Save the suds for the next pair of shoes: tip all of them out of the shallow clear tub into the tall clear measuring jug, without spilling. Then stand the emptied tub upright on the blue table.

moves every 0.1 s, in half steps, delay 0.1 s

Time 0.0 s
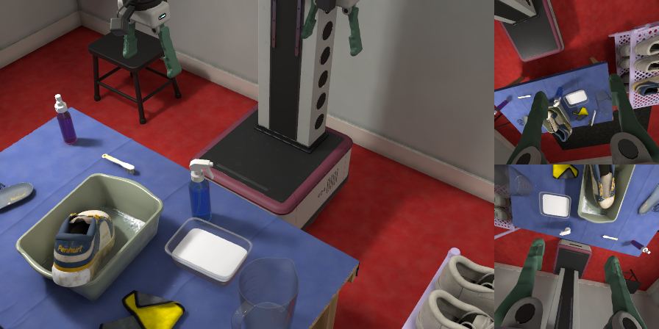C543 R453654483500600500420500560100e446614541 L541659506500600500580500440100e600601503

hold
R500506500 L500504500
R500518500e500518500 L500518500e500518500
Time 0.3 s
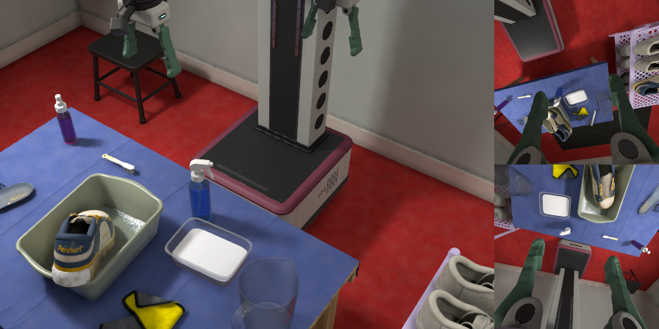C543 R453654483500600500420500560100e446614541 L541659506500600500580500439100e600601503

R500534500e500536500 L500536500e500536500
R500546500e500548500 L498546501e501554497
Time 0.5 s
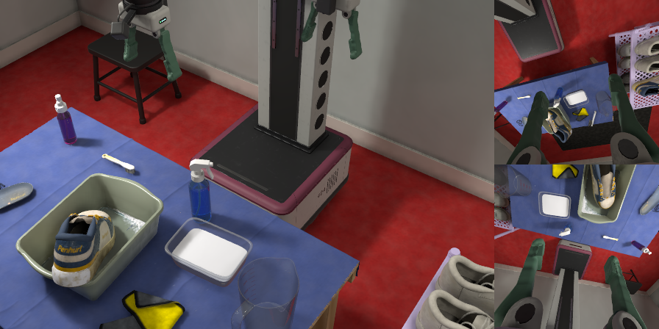C543 R453657483500600500420500560100e446616541 L541662506500600500580500440100e600603503

R500552500e500550500 L498552501e500566496
R500550500e500550500 L500550500e501560497
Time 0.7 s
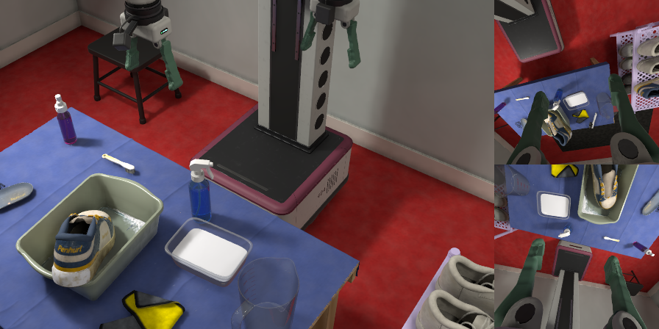C543 R453663483500600500420500560100e446621541 L541668506500600500580500440100e600609503

R500542500e500544500 L500542500e500542500
R500532500e500534500 L500532500e500518504
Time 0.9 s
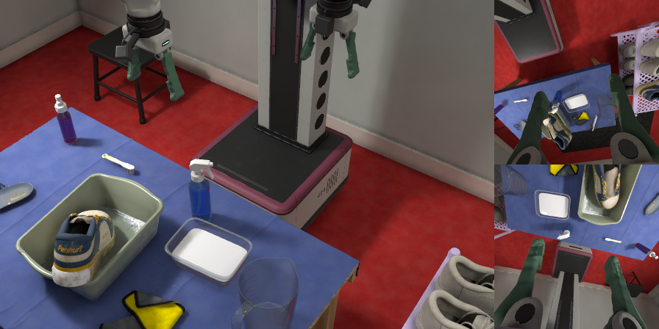C543 R453669483500600500420500560100e446627541 L541673506500600500580500440100e600617502

R500516500e500518500 L500516500e500502504
Le497498503
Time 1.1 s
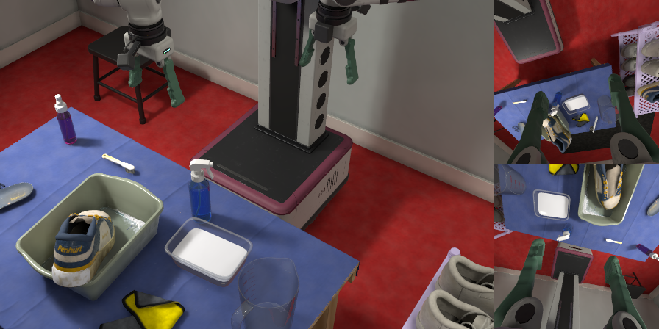C543 R453672483500600500420500560100e446631541 L541676506500600500580500440100e600619503

hold
hold
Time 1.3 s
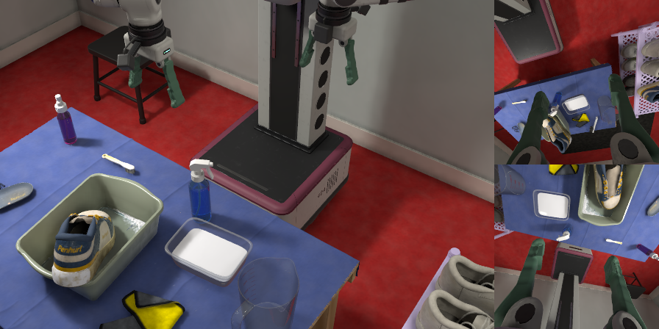C543 R453672483500600500420500560100e446631541 L541676506500600500580500439100e600619503

hold
L495506498503496503460
L490510496509492507460
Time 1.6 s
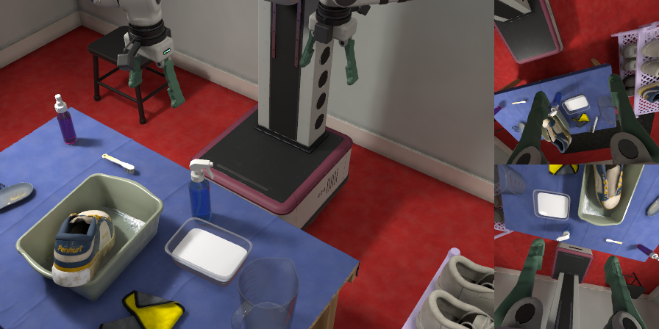C543 R453672483500600500420500560100e446631541 L541676506500600500580500440100e600619503

L483518492513486510460
L479526487517478514500
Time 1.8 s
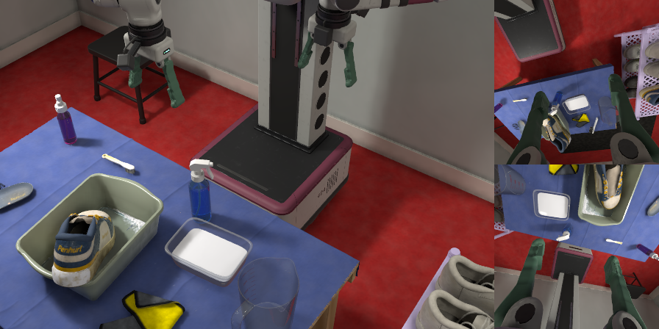C543 R453672483500600500420500560100e446631541 L539677505498600503581504442100e600621503

R500500500 L472536479519468518460
L467546473519460520460
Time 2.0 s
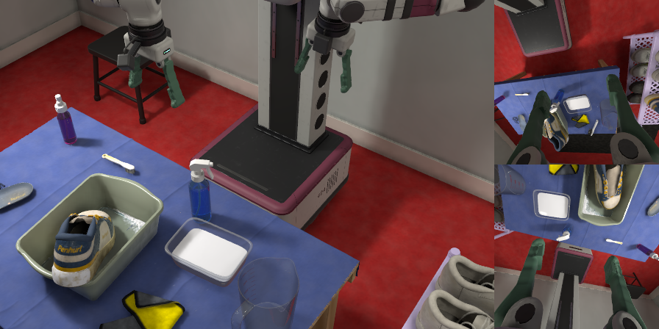C543 R453672483500600500420500560100e446631541 L537680504492599510585512449091e601627503

L463554468519454520460
L462560462517450519500
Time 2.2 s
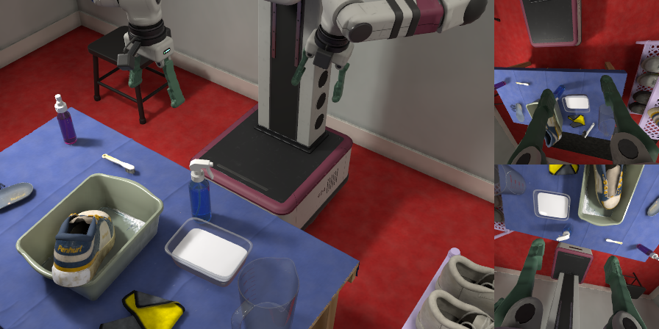C543 R453672483500600500420500560100e446631541 L533685501482597515591522464073e601637503

L459562459512446517500
L457564455511444515500
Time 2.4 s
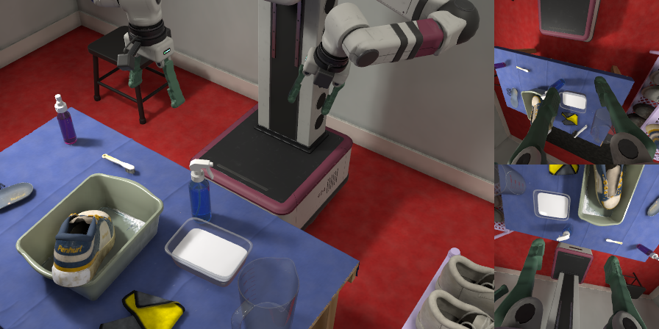C543 R453672483500600500420500560100e446631541 L529692497472594518594531484055e600648505

L454566448511446515500
L449568441510446513500
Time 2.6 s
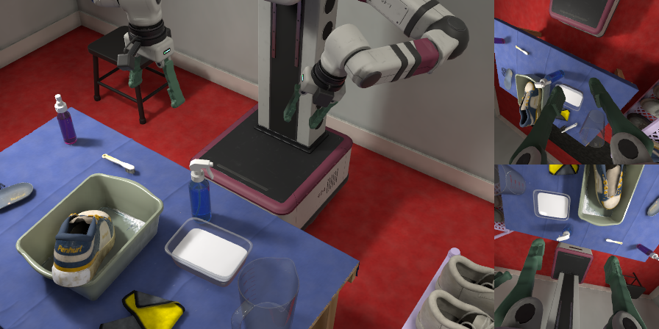C543 R453672483500600500420500560100e446631541 L524699492463592516593536506042e598659507

L446572438510444513500
L446576438512444512500
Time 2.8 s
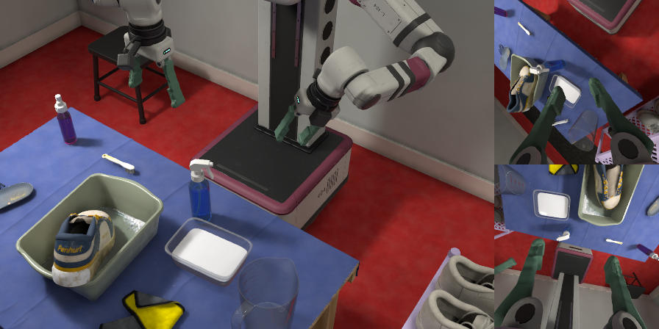C543 R453672483500600500420500560100e446631541 L519707486455589512587540527042e593669509

L448576444512444512500
L448574450511444511500
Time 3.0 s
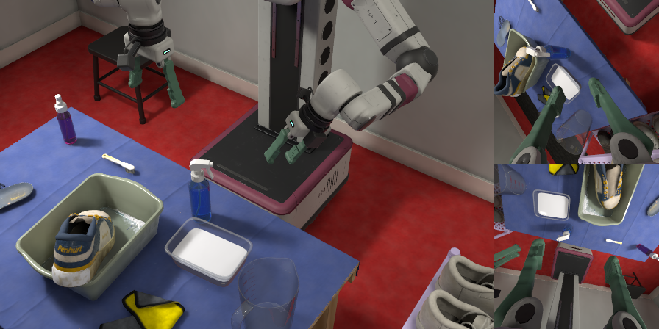C543 R453672483500600500420500560100e446631541 L513716479449586507578542547042e587678511

L448570455509444511500
L450566458507448512500
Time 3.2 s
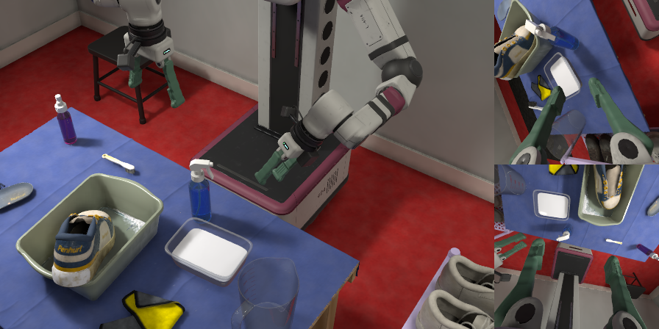C543 R453672483500600500420500560100e446631541 L507725474445584500564542564042e581684514

L455562465507458510500
L460554473506468508500
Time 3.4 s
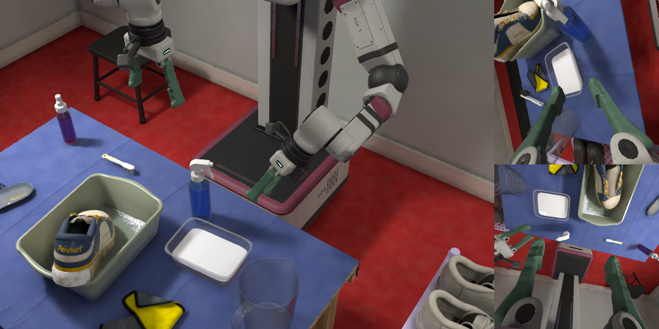C543 R453672483500600500420500560100e446631541 L501732469442581492548542577042e574689516

L472540481502480506500
L486524487499490503500
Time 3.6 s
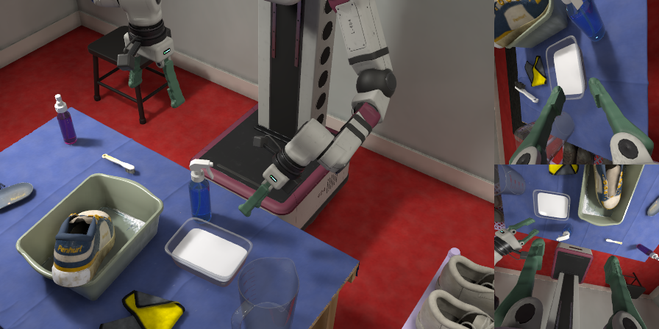C543 R453672483500600500420500560100e446631541 L497739466441579488537540584042e569692518

L495510493
L499502498
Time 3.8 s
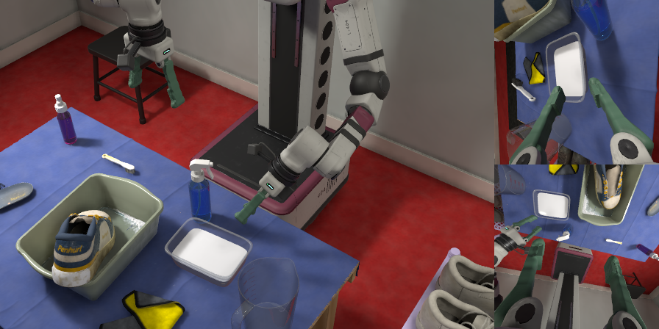C543 R453672483500600500420500560100e446631541 L495742465440579486533540585042e566693518

L500500500500500500500
hold
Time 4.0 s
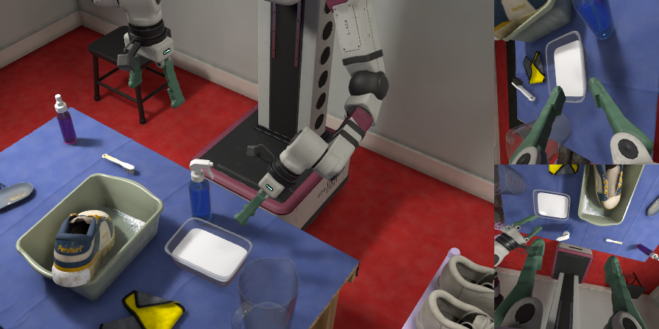C543 R453672483500600500420500560100e446631541 L495743465440579485533540585042e566694518

hold
L497504499
L495514498
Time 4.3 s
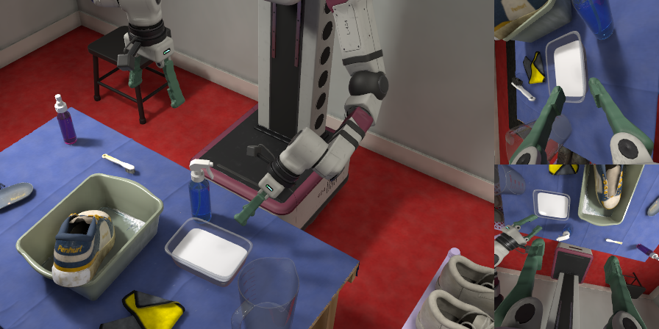C543 R453672483500600500420500560100e446631541 L495743465440579485533540585042e566694518

L490528496
L485542495
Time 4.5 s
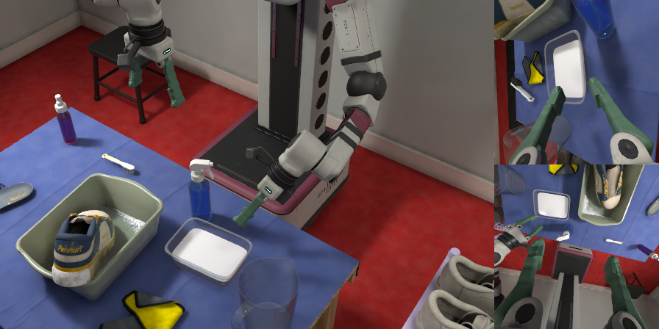C543 R453672483500600500420500560100e446631541 L494745465440579485533540585042e565694518

L480556493
L478564494
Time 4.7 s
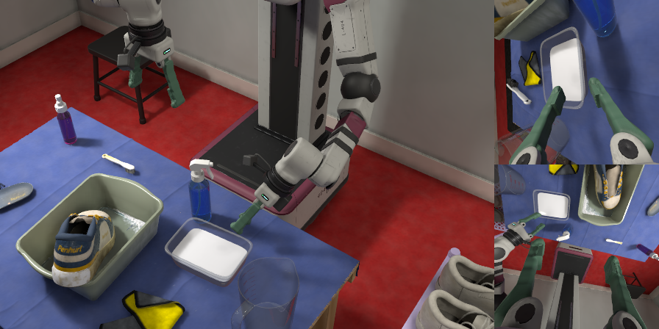C543 R453672483500600500420500560100e446631541 L492750464440579486533540585042e562695518

L481558495
L483546496500498500460
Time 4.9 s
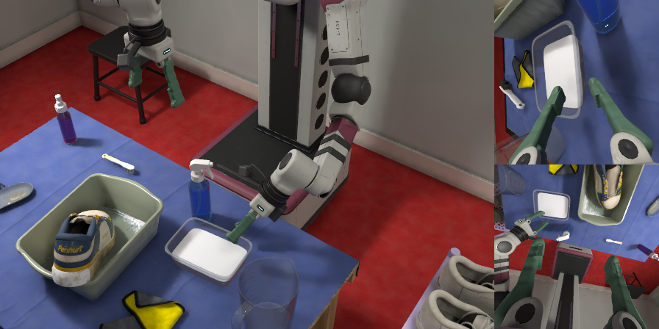C543 R453672483500600500420500560100e446631541 L489758463440579486533540586042e556695517

L488532497500498500460
L493520499497500499460
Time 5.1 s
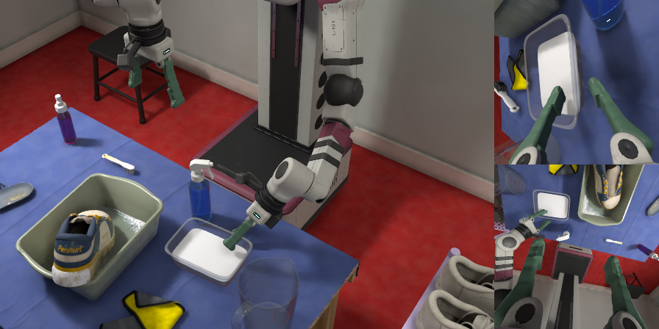C543 R453672483500600500420500560100e446631541 L487762463440579486532540586042e552695516

hold
hold
